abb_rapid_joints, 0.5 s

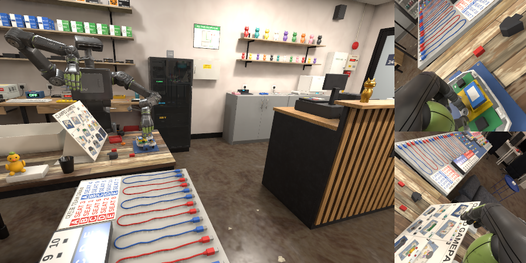R joints 142 24 -114 116 95 -69 87, 424 -44 1107, 0 0 -100, 100 0 0, 96, tips 15 -12 123, 21 106 124, 4 106 125, -13 107 122, -28 104 102. L joints 43 51 -47 91 48 -60 26, 563 312 804, -1 0 -100, -99 10 1, 0, tips 13 -37 123, 16 -59 125, 7 -43 70, -10 -41 61, -21 -40 55. Torso joints 380. Base. Camera 1747 138 1244, -86 40 -32, 41 91 4
T_ROB_R: MoveAbsJ [142.2,24.2,-113.8,115.6,95.4,-68.6,87.4], vmax, fine, tool0;
T_ROB_R: g_MoveTo 96.0;
T_ROB_R: Set_thumb [15.0,-12.0,123.1];
T_ROB_R: Set_index [21.1,105.6,124.2];
T_ROB_R: Set_middle [3.9,106.3,125.3];
T_ROB_R: Set_ring [-12.5,106.7,121.6];
T_ROB_R: Set_little [-28.1,104.4,102.2];
T_ROB_L: MoveAbsJ [43.1,51.1,-46.8,90.8,47.5,-59.9,25.6], vmax, fine, tool0;
T_ROB_L: g_MoveTo 0.0;
T_ROB_L: Set_thumb [12.8,-36.8,123.1];
T_ROB_L: Set_index [15.8,-58.9,124.6];
T_ROB_L: Set_middle [6.7,-43.5,69.5];
T_ROB_L: Set_ring [-9.6,-40.5,61.4];
T_ROB_L: Set_little [-20.7,-39.6,55.5];
Set_torso [379.8];
Set_base [0.0,0.0,0.0];

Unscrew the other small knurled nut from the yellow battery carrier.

T_ROB_R: MoveAbsJ [142.2,24.1,-113.7,115.5,95.5,-68.7,87.4], vmax, fine, tool0;
T_ROB_L: MoveAbsJ [41.4,48.0,-44.3,93.1,35.9,-68.9,43.0], vmax, fine, tool0;
T_ROB_L: g_MoveTo 3.0;
T_ROB_L: Set_thumb [13.1,-33.2,123.3];
T_ROB_L: Set_index [16.1,-61.9,124.6];
T_ROB_L: Set_middle [6.7,-43.5,69.8];
T_ROB_L: Set_ring [-9.5,-40.5,61.8];
T_ROB_L: Set_little [-20.6,-39.0,54.8];
